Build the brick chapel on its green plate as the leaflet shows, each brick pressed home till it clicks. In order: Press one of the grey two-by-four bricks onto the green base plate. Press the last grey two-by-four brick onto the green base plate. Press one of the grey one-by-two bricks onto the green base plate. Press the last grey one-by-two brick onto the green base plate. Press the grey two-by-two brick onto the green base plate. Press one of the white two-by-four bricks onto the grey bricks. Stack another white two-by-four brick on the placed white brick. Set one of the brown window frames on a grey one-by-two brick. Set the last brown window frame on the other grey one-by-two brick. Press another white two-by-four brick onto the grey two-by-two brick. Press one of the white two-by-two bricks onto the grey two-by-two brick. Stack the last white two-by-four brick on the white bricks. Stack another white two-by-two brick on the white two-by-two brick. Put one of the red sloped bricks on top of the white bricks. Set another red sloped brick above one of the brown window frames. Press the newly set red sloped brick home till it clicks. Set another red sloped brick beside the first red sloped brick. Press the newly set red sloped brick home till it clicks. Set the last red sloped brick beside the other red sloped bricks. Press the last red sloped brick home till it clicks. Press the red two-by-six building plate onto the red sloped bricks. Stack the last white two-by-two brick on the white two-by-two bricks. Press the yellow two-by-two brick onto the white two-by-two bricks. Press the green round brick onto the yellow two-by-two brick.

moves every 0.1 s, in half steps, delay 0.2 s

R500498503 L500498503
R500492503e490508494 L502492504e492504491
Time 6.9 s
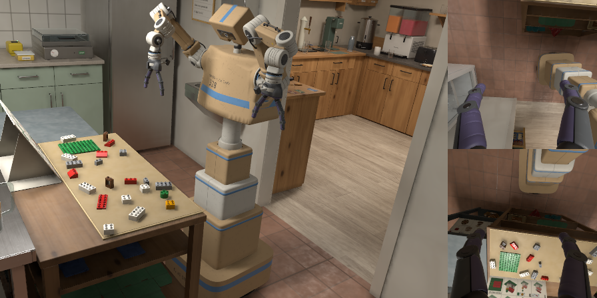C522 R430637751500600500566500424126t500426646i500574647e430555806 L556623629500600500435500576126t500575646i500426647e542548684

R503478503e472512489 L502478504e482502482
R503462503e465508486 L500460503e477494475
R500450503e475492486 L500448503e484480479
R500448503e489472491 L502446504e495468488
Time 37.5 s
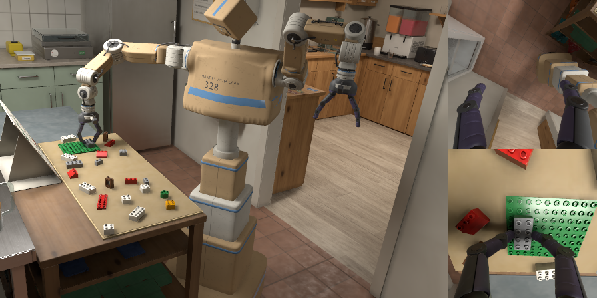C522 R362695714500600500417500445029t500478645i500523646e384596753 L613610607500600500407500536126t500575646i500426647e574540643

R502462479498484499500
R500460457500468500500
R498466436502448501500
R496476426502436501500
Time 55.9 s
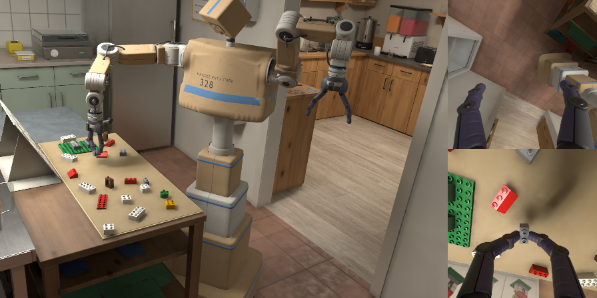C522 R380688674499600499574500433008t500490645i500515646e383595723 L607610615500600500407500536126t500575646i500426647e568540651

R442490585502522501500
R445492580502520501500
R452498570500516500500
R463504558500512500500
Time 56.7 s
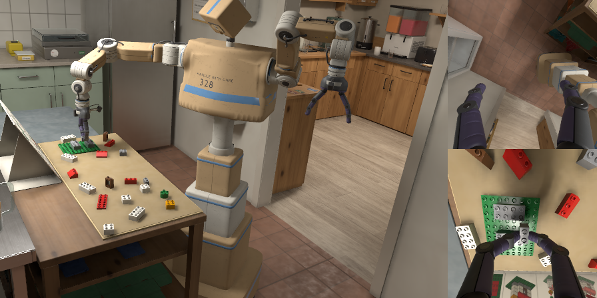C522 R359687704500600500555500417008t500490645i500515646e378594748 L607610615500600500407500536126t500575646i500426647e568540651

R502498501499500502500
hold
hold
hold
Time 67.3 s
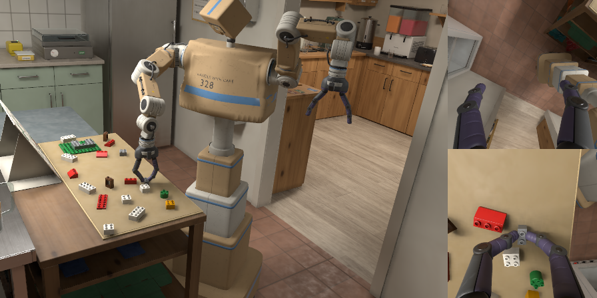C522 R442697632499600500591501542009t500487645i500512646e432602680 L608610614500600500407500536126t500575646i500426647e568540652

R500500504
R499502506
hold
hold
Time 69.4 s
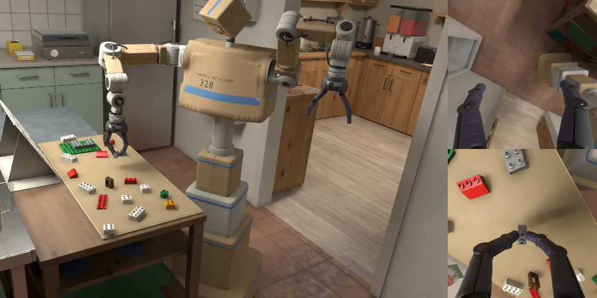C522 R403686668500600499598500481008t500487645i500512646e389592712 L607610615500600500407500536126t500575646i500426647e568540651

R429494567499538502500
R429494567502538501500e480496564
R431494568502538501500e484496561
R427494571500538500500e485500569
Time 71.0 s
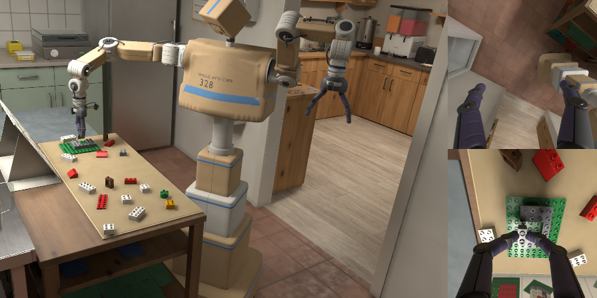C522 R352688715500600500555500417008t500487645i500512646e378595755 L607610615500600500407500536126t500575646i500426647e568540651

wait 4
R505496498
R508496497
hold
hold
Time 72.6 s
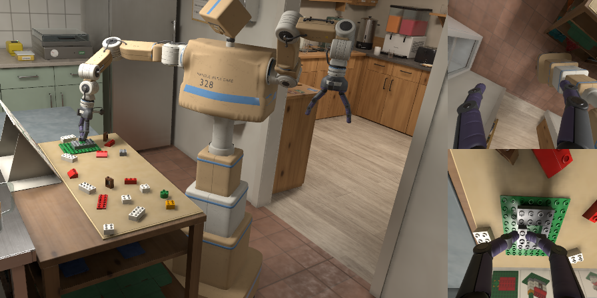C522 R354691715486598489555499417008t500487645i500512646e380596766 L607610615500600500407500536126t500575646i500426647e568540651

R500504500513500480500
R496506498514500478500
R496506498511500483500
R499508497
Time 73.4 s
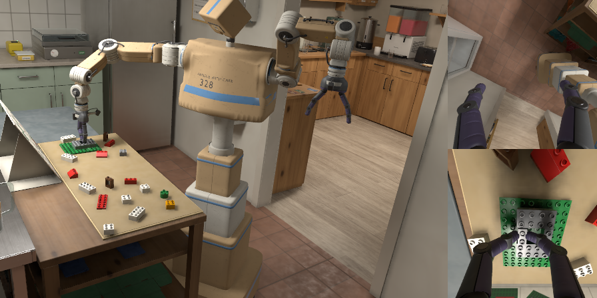C522 R354695714501600499555499417008t500487644i500512646e378597755 L607610615500600500407500536126t500575646i500426647e568540651

hold
hold
R499498502t500527485i500458470
R496494503
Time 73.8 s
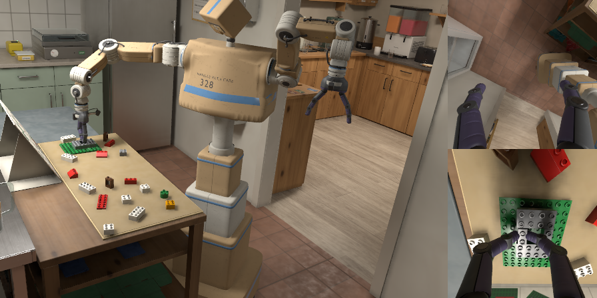C522 R354695714500600499555499417008t500487644i500512646e378597755 L607610615500600500407500536126t500575646i500426647e568540651

R496496503
R499498502
R501502503
R501506503
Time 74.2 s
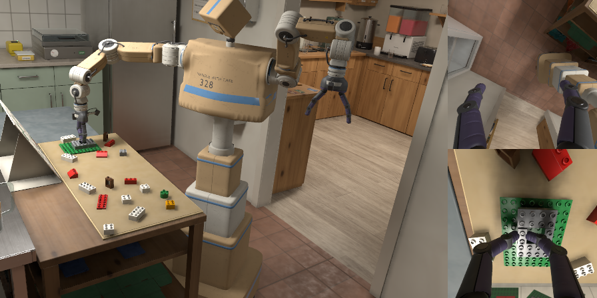C522 R353695715501600499555499417008t500487644i500512646e378597755 L607610615500600500407500536126t500575646i500426647e568540651

R501510503
R501514503
hold
Rt500528484i500458471
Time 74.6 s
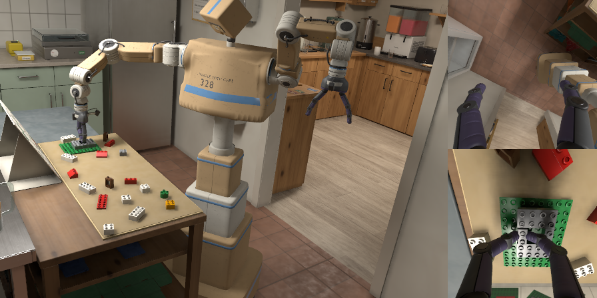C522 R354695715500600499555499417008t500488644i500512646e378597754 L608610615500600500407500536126t500575646i500426647e568540651

R500512504
hold
hold
R501504503
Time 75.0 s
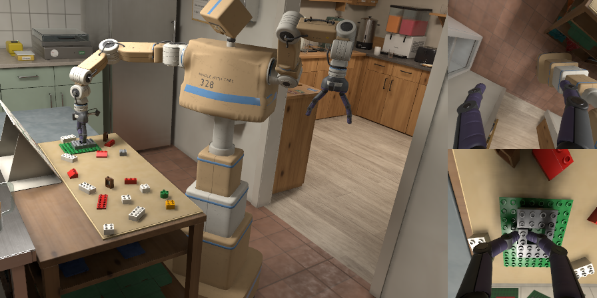C522 R354695715500600499555499417008t500488644i500513646e378597754 L608610615500600500407500536126t500575646i500426647e568540651

R501498503
R502492501
hold
hold
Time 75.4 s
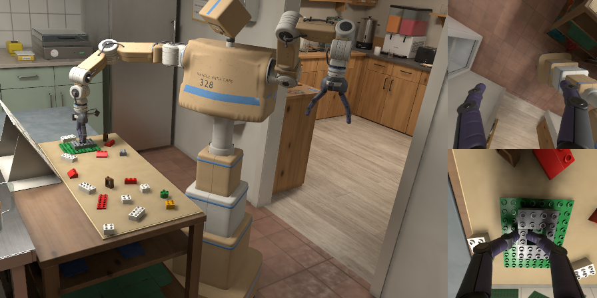C522 R353696715500600499555499417008t500488644i500513646e378597754 L607610615500600500407500536126t500575646i500426647e568540651

hold
hold
R501498503
R499500502
hold
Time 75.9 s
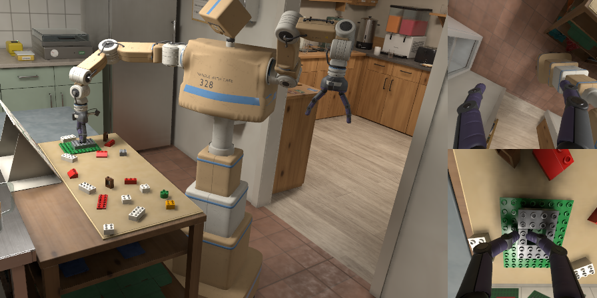C522 R353695715500600499555499417008t500488644i500513646e378597755 L607610615500600500407500536126t500575646i500426647e568540651

hold
hold
R501500503500502500500
hold
R501502503
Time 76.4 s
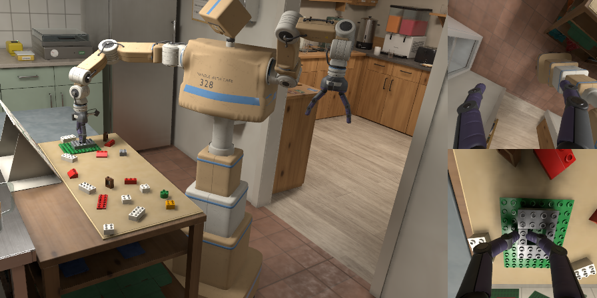C522 R353696715501600499555499417008t500488644i500513646e378597754 L607610615500600500407500536126t500575646i500426647e568540651

hold
hold
hold
R499504502
R498506504
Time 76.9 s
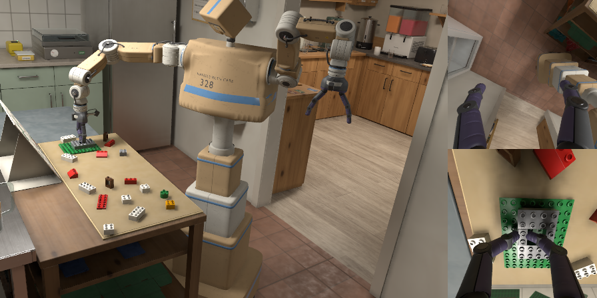C522 R353696715501600499555499416008t500488644i500513646e378597754 L607610615500600500407500536126t500575646i500426647e568540651

R500508504
hold
hold
R500508504496500498500
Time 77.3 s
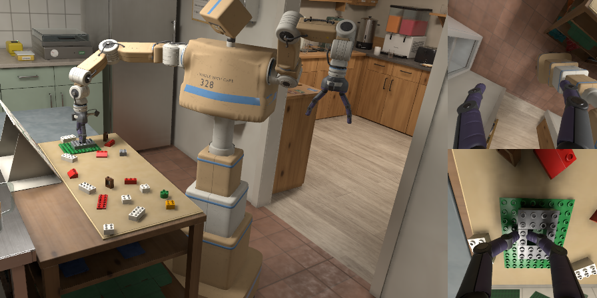C522 R353696715501600499555498416008t500488644i500513646e378597754 L608610615500600500407500536126t500575646i500426647e568540651

R497510505492500494500
hold
R500508504500500500500
R502508501510500507500
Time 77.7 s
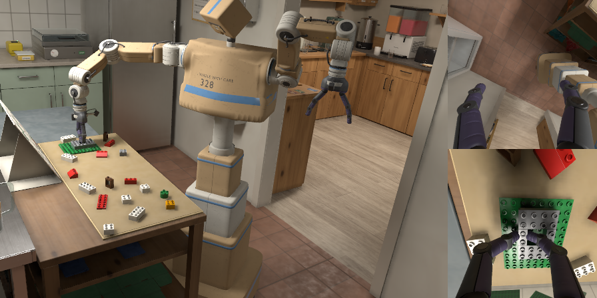C522 R353696715503600495555494416008t500488644i500513646e378598755 L608610615500600500407500536126t500575646i500426647e568540651

R503508499515500510500
R503508499513500509500
hold
R500508504498500499500
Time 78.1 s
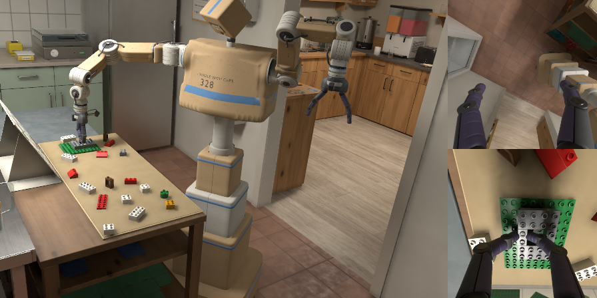C522 R353696715499600501555502416008t500487644i500512645e378598753 L608610615500600500407500536126t500575646i500426647e568540651

R497508505494500495500
R497508505494500495500
hold
hold
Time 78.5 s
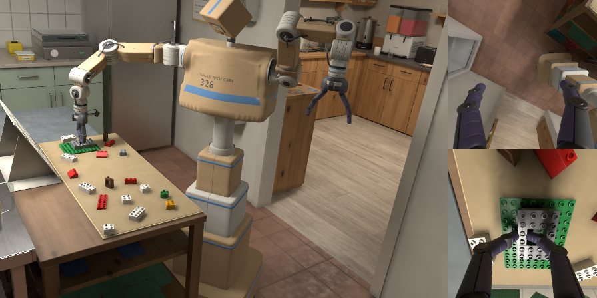C522 R353696715500600500555500416008t500487644i500512645e378598753 L608610615500600500407500536126t500575646i500426647e568540651

R501504503t500522488i500467481
R501500503t500508497i500488496
R501500503t500499500i500501500
R501496503t500497500i500503500
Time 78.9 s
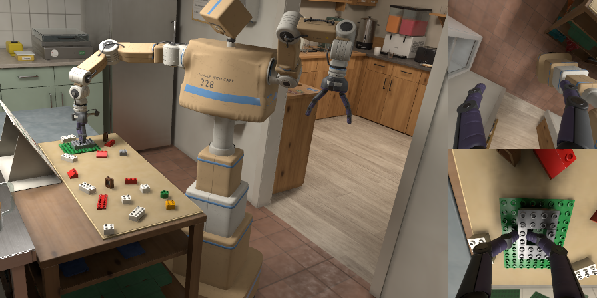C522 R353696715501600499555499416009t500487644i500512645e378598754 L608610615500600500407500536126t500575646i500426647e568540651

R501486503t500495500i500504500
R502472501t500493501i500506500
R503454499i500507500
R506446501i500505500
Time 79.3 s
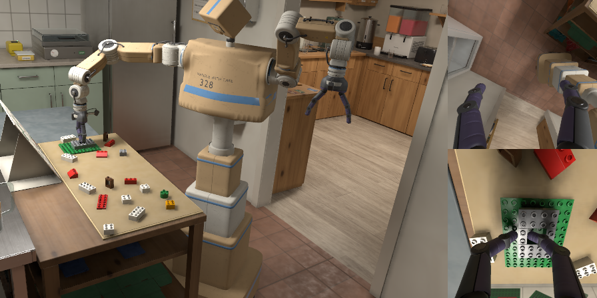C522 R353695715501600499555499416017t500483645i500517646e378597754 L607610615500600500407500536126t500575646i500426647e568540651

R509456500i500502501
R507474499
R504486500
hold
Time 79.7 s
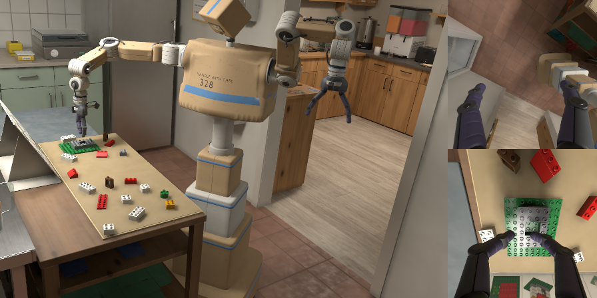C522 R353686715501600499555499416027t500479645i500522646e378595758 L607610615500600500407500536126t500575646i500426647e568540651

hold
hold
R518496496500494500500t500487501i500512500
R534496491500486500500t500486501i500513500
R558496483500472500500t500488500e498494499
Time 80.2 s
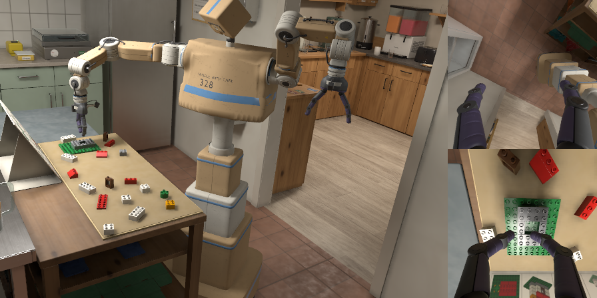C522 R353685715501600499555499416026t500479645i500522647e378594758 L607610615500600500407500536126t500575646i500426647e568540651

R579496478500456500500e499494497
R594496470500438500500e497494487
R599496470500426500500e496498478
R600496468500422500500e497494467
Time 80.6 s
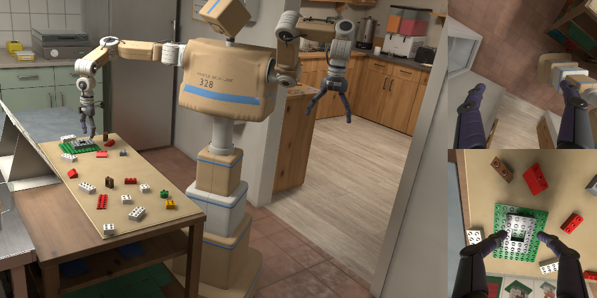C522 R364685711500600499570499428052t500465646i500534647e378594758 L607610615500600500407500536126t500575646i500426647e568540651

R602496469500420500500e498490456
R602498469501420498500e498492443
R599498470501426498500
R591504473501440498500
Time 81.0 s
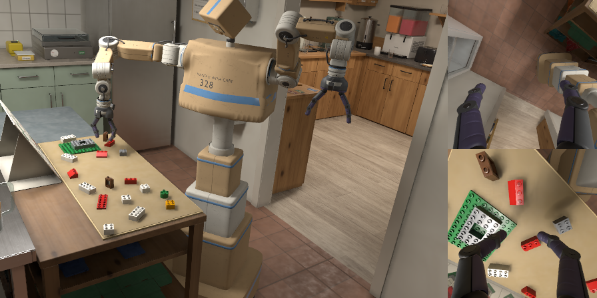C522 R384685705500600500597500475053t500465646i500534647e378592752 L607610615500600500407500536126t500575646i500426647e568540651

R575510478500456500500
R549518487498472499500
R525520495499486497500
R509512500
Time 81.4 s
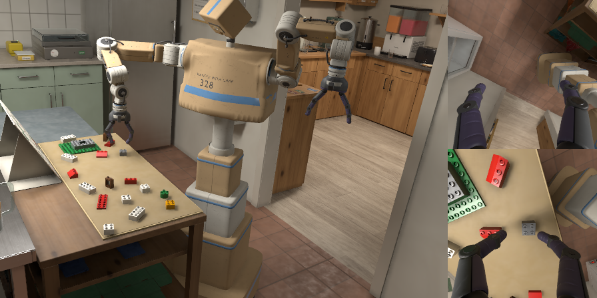C522 R403686699499600500598501520053t500465646i500534647e379592739 L607610615500600500407500536126t500575646i500426647e568540651

R504504502
hold
hold
hold
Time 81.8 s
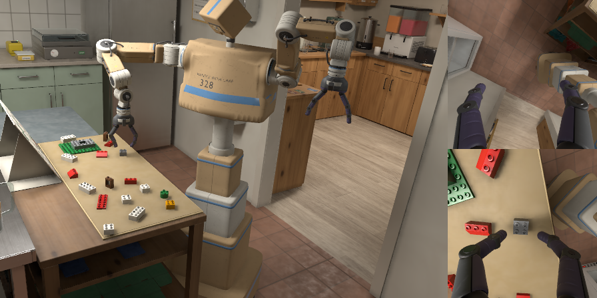C522 R406690698500600500597500526053t500465646i500534647e379594736 L607610615500600500407500536126t500575646i500426647e568540652

hold
R499498502
hold
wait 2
R497510501499502502500t500505500i500495500
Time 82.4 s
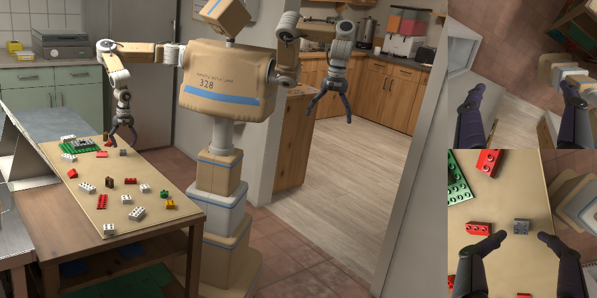C522 R406690698501600500597499526053t500465646i500534647e379594736 L607610615500600500407500536126t500575646i500426647e568540651

R495522502499504502500
R495528504i500495500
R499526502t500505500i500494500
R501520503t500505500i500494500
R502512501t500505500i500494500
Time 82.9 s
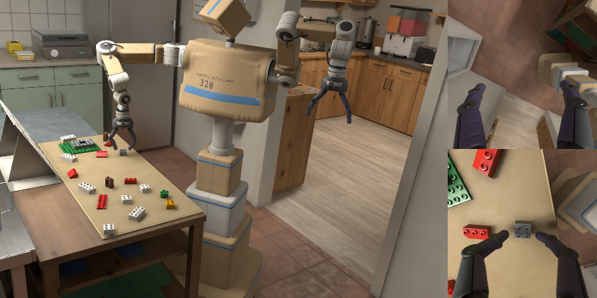C522 R405694698500600500597500524045t500469646i500530647e379596736 L607610615500600500407500536126t500575646i500426647e568540651

Rt500505500i500494500
Rt500505500i500494500
Rt500505500i500494499
Rt500500501i500498499
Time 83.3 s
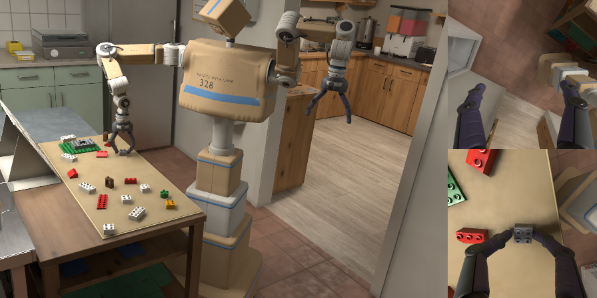C522 R404697698500600500597500524033t500475646i500524647e380598735 L607610615500600500407500536126t500575646i500426647e568540651

Rt500512496i500481493
Rt500524490i500465483
Rt500533483i500455473
R501496503i500457473
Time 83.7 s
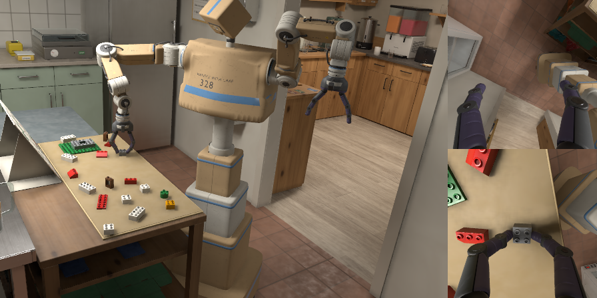C522 R404697698500600500597500524028t500477646i500521646e380598735 L607610615500600500407500536126t500575646i500426647e568540651

R501484503500502500500t500532483i500456473
R496468503500506500500
R474454502500518500500t500531484
R448450505502530501500
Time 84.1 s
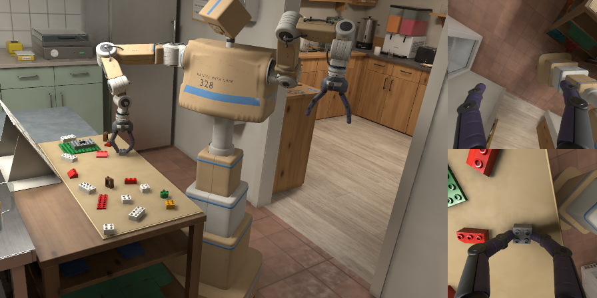C522 R404696698500600500597500523024t500479645i500520646e379597736 L607610615500600500407500536126t500575646i500426647e568540651

R419460505502544501500
R398472506500556500500e496484538
R389484506500566500500
R386488506499570502500
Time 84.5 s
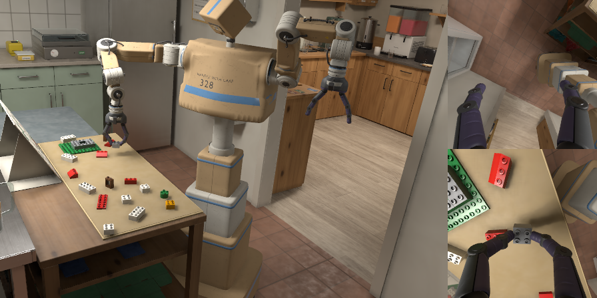C522 R394688698500600500600500504024t500479645i500520646e378594743 L607610615500600500407500536126t500575646i500426647e568540651

R387490505501572503500
R389490506501570503500
R389490506501568503500
R392492505501562503500
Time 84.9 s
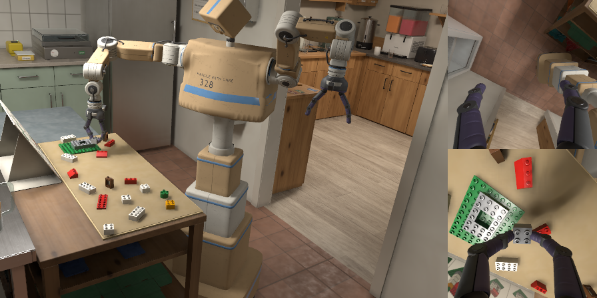C522 R371685699501600500590500457024t500479645i500520646e378592747 L607610615500600500407500536126t500575646i500426647e568540651

R408498504501546503500
R424506503501534503500
R450514501500520504500
R477518501500510504500
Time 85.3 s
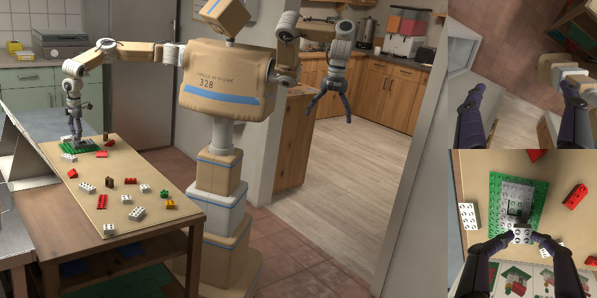C522 R349684700501600501564500423024t500479645i500520646e379594739 L607610615500600500407500536126t500575646i500426647e568540651

R495514502
R501504503
hold
hold
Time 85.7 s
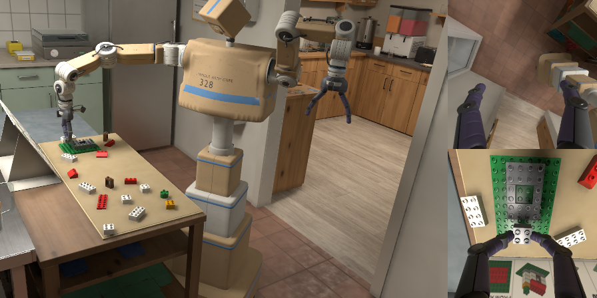C522 R342688700500600501556500417024t500479645i500520646e380597733 L607610615500600500407500536126t500575646i500426647e568540651

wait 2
R506494501
hold
R504496500
hold
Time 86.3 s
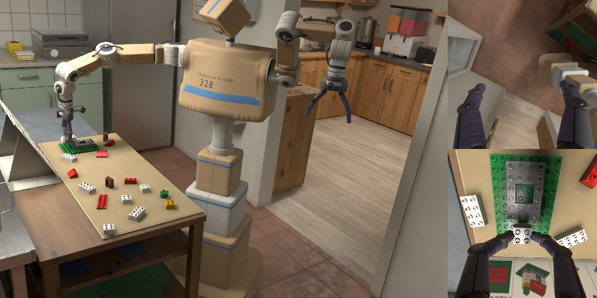C522 R342688700499600501556501417024t500479645i500520646e380597733 L607610615500600500407500536126t500575646i500426647e568540651

hold
R505498503498500499500
R508504502
R505516503
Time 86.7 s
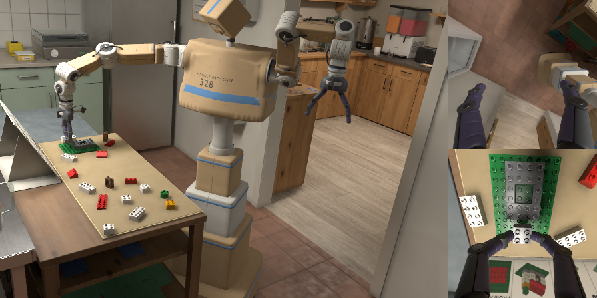C522 R342688700499600501556501417024t500479645i500520646e380597733 L607610615500600500407500536126t500575646i500426647e568540651

R504526502
R505526503
R507520504
R507510504
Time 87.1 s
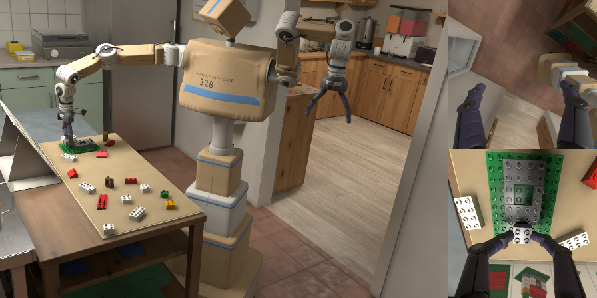C522 R342692700500600500556500417024t500479645i500520646e380599732 L607610615500600500407500536126t500575646i500426647e568540651

R505504503
hold
hold
hold
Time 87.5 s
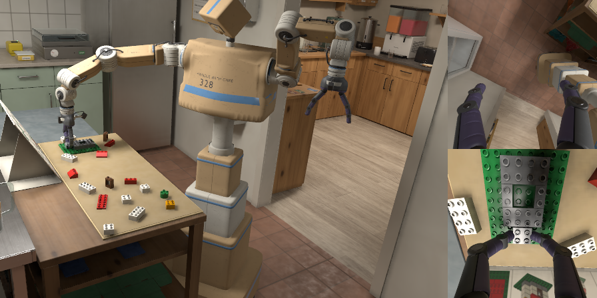C522 R343695700500600500556500417024t500479645i500520646e381601732 L607610615500600500407500536126t500575646i500426647e568540651

R503496499500498500500
R501494498500496500500
hold
R502498501
R504502502
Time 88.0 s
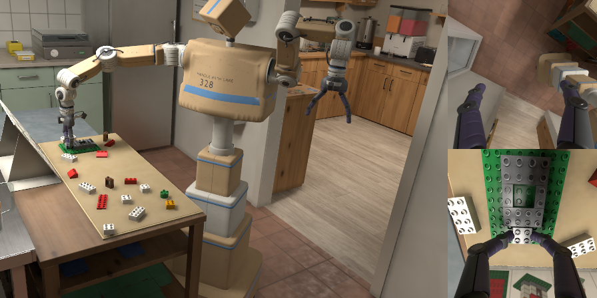C522 R343695700500600500557500418024t500479645i500520646e381601731 L607610615500600500407500536126t500575646i500426647e568540651

R504504502
R505506503
R504510505
R504512505
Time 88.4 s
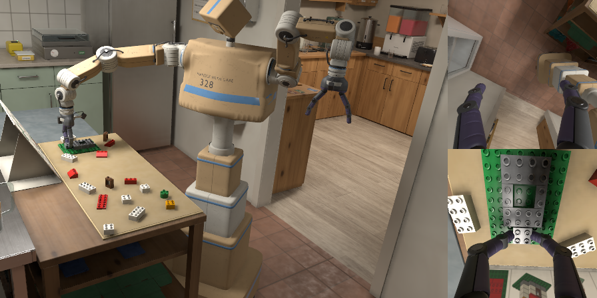C522 R342695700500600500557500418024t500479645i500520646e381601731 L607610615500600500407500536126t500575646i500426647e568540651

R504512505
R504510505
hold
hold
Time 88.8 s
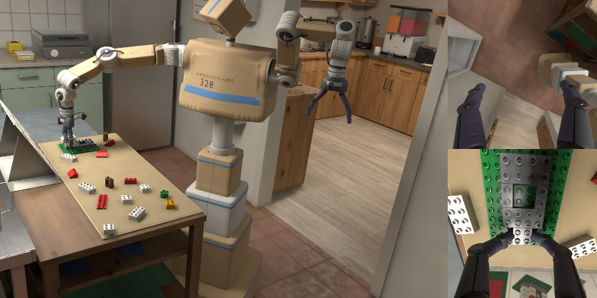C522 R342696700500600500557500418024t500479645i500520646e381602731 L607610615500600500407500536126t500575646i500426647e568540651

hold
R504506502t500516494i500475490
R504500502t500499500i500499500
R504500502t500498500i500502500
R503496504t500497500i500504500
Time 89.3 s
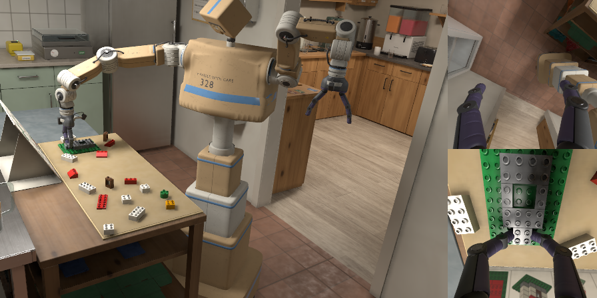C522 R342696700500600500557500418025t500478645i500520646e381602730 L608610615500600500407500536126t500575646i500426647e568540651

R503484504t500490500i500511500
R504470500500496500500t500485501i500515500
R509462491500478500500t500490501i500512500
R515460481500456500500i500506500e501470489
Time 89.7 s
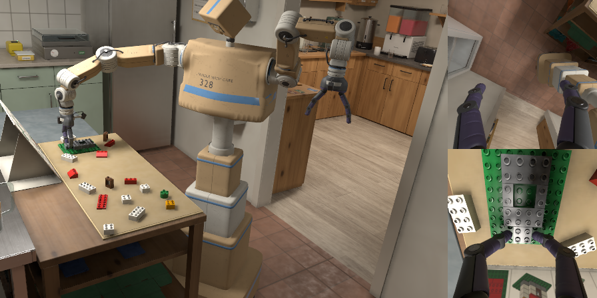C522 R342695700500600500558500418039t500471645i500527646e381601731 L607610615500600500407500536126t500575646i500426647e568540651

R519466472500436500500t500501500i500501500
R519474467500426500500t500501500
R519480467500422500500
R519482467500422500500
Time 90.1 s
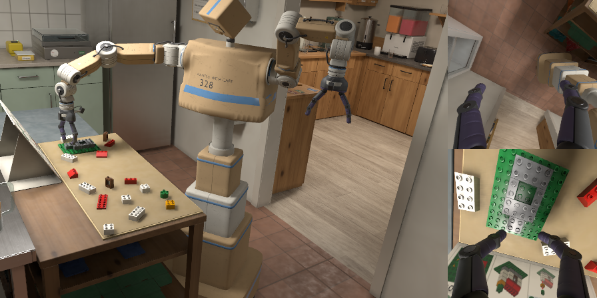C522 R345688695500600500582500443054t500464646i500535646e381596731 L607610615500600500407500536126t500575646i500426647e568540651

R519484467500422500500e509498466
R518486469500422500500e511502465
R518488469500424500500e513502466
R519488467500426500500e514500464
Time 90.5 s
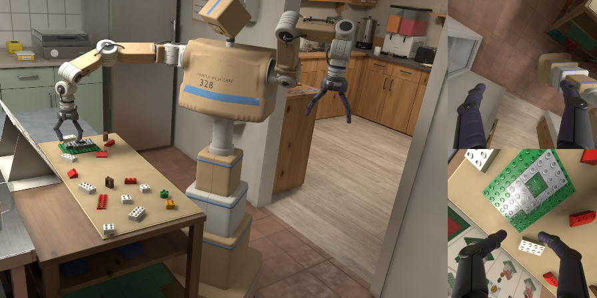C522 R348685688500600500600500495054t500465646i500535646e382593726 L607610615500600500407500536126t500575646i500426647e568540651

R518490469500436500500
R517494471500446500500
R514502478500460500500
R511508488500472500500
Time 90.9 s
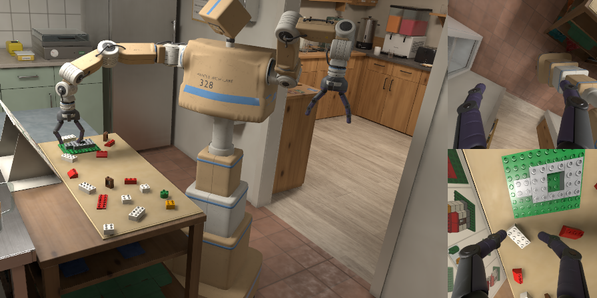C522 R351684681501600500590499543054t500465646i500535646e384593720 L607610615500600500407500536126t500575646i500426647e568540651

R507504495499486502500e505514487
R504500500e502512492
hold
hold
